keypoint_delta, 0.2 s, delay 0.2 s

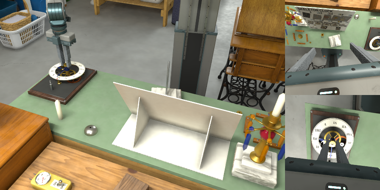R -365 692 1144, 0 100 0, 92 0 -39, 23. L 116 254 861, 0 100 0, -99 0 17, 128. Base. Camera 788, 1 61 79, 100 -1 0

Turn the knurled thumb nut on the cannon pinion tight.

R500499500530501518471501480 L500500500 B500500500
